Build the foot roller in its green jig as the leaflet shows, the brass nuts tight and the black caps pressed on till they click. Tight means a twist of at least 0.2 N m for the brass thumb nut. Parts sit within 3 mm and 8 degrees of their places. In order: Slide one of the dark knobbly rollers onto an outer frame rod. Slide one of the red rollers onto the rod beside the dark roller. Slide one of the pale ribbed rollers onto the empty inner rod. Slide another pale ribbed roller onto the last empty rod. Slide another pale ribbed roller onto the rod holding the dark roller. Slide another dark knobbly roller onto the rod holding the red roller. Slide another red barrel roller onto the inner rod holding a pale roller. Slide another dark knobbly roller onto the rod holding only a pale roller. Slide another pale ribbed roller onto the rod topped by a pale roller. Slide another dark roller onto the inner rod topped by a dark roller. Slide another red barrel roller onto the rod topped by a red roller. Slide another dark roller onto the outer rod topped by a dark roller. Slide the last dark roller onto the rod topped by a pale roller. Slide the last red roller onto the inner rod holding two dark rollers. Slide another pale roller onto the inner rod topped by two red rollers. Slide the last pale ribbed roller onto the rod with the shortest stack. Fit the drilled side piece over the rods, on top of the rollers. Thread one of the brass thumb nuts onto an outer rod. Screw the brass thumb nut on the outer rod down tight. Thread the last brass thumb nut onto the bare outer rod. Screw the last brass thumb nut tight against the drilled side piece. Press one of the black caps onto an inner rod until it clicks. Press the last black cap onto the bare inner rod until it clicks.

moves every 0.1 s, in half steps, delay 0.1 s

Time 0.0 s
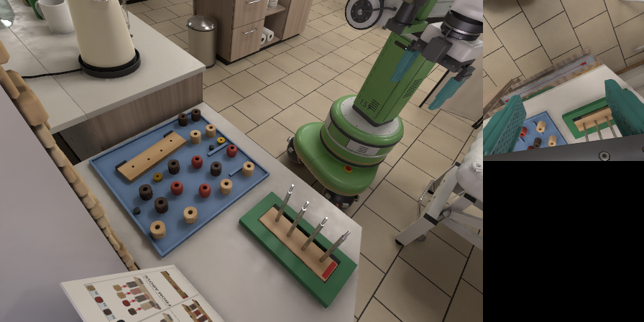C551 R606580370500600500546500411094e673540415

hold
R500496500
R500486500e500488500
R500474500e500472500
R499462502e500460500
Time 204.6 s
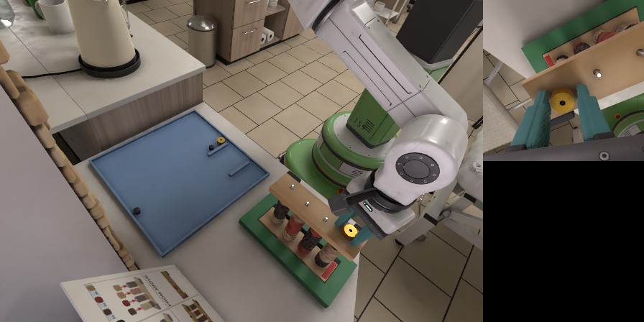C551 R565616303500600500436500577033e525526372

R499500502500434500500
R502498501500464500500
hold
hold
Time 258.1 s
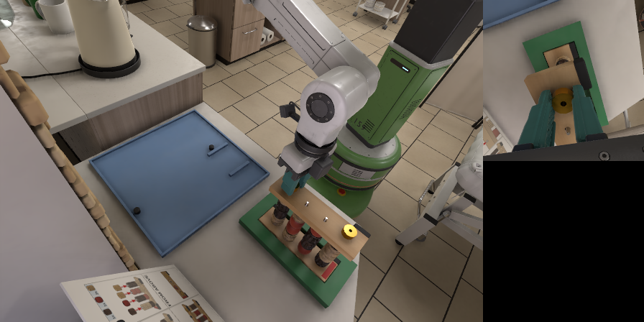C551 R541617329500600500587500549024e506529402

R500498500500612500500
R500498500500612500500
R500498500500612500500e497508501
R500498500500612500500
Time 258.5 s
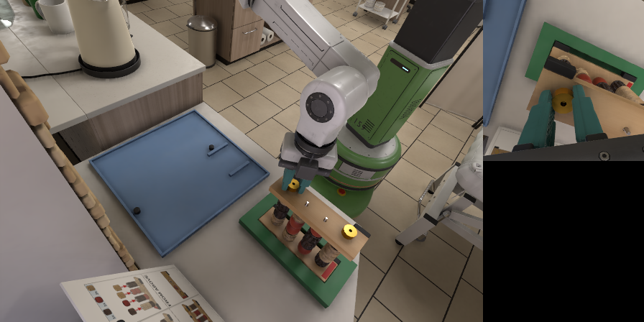C551 R541617329500600500596500471024e505532403

R502498501500612500500e499506502
R502498501500610500500
R502498501500610500500e497510503
R502498501500612500500
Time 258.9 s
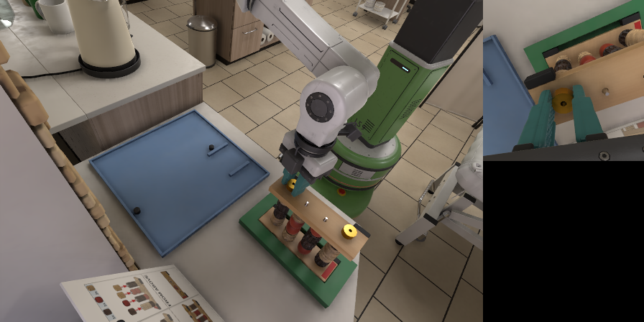C551 R541617329500600500544500410024e505534403

R500498500500612500500e499512504
R500498500500608500500
R500498500500588500500e499508502
R502498501500564500510
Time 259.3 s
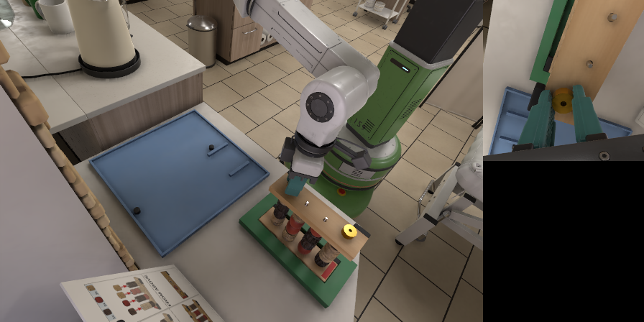C551 R541617329500600500468500405024e505537404

R502498501500536500506
hold
hold
hold
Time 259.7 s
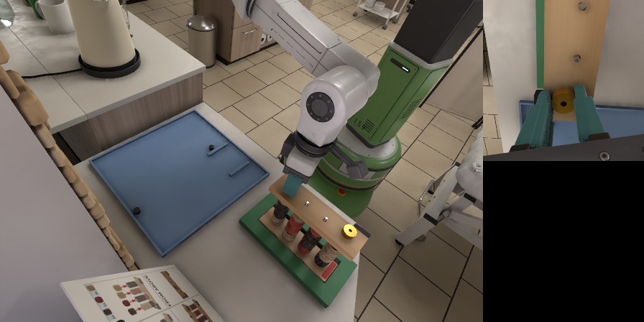C551 R541617329500600500447500415030e504538404

hold
R500500500500492500503
R500500500500454500500e501492496
R500500500500414500500
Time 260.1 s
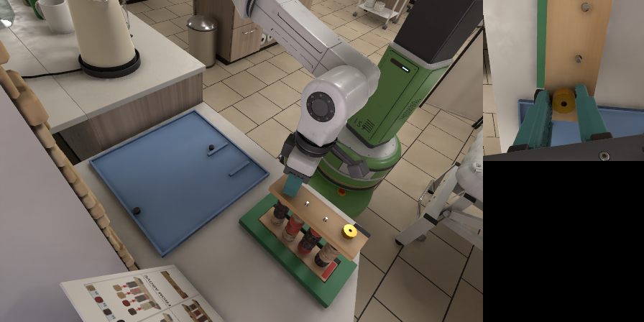C551 R541617329500600500453500412030e505538404

R500498500500392500500e500484494
R500500500500388500500
R499498502500388500500e501484498
R499498502500388500500
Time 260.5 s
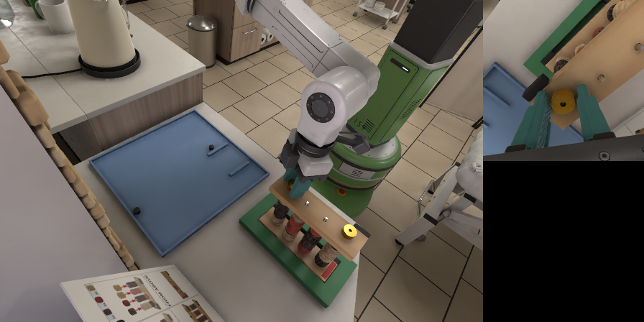C551 R541617329500600500528500404033e505535403

R500500500500388500500e501484496
R500500500500388500500
R500498500500388500500
R502500501500388500500e504488495
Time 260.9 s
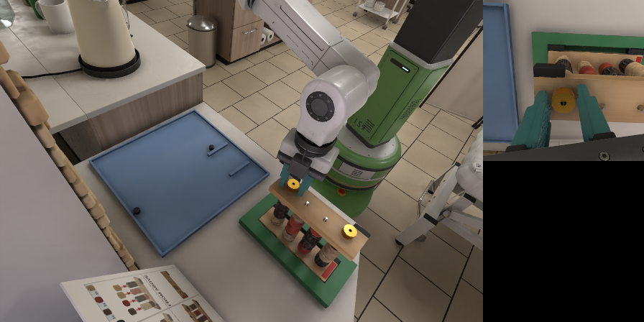C551 R541617329500600500593500464033e505532403

R500500500500388500500
R500498500500388500500e502488494
R500496500500388500500
R502500501500388500500e501490496
